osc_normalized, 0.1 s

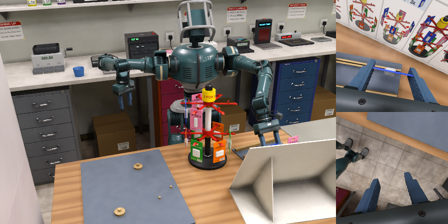R 379 -422 248, -1 1 -100, 70 -72 -1, 46. L 727 232 138, 51 16 -85, 28 -96 -1, 62. Base. Camera 1918 -321 907, -90 7 -42, 9 100 -3

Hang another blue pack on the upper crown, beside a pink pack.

[0.000, 0.000, 0.000, 0.000, 0.000, 0.000, 0.16, -0.111, -0.046, 0.061, 0.001, 0.006, -0.097, -0.10, 0.000, 0.000, 0.000]
